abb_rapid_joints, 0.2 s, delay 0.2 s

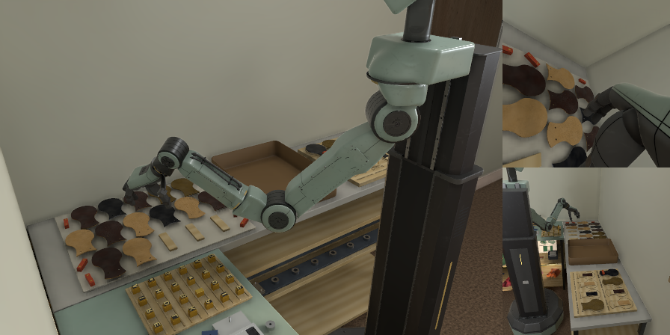R joints 36 38 90 -24 -90 -6, 588 -478 161, -25 -30 -92, 70 -71 4, 99, tips 19 -3 149, 31 115 150, 8 115 150, -13 49 80. Torso joints 593. Base. Camera 926 704 879, -46 -76 -45, -85 53 -2
MoveAbsJ [35.8,38.5,90.1,-24.0,-90.0,-6.3], vmax, fine, tool0;
g_MoveTo 98.6;
Set_thumb [19.0,-2.7,148.8];
Set_index [30.6,115.3,149.9];
Set_middle [7.8,114.8,149.7];
Set_ring [-13.5,48.9,79.9];
Set_torso [592.5];
Set_base [0.0,0.0,0.0];

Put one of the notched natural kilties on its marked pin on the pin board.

MoveAbsJ [35.8,38.4,90.2,-23.9,-89.9,-6.3], vmax, fine, tool0;
g_MoveTo 99.2;
Set_thumb [19.1,-2.1,148.8];
Set_index [30.7,115.3,149.8];
Set_middle [7.7,114.9,149.7];
Set_ring [-13.5,48.9,80.0];
Set_base [48.4,-0.1,-0.2];
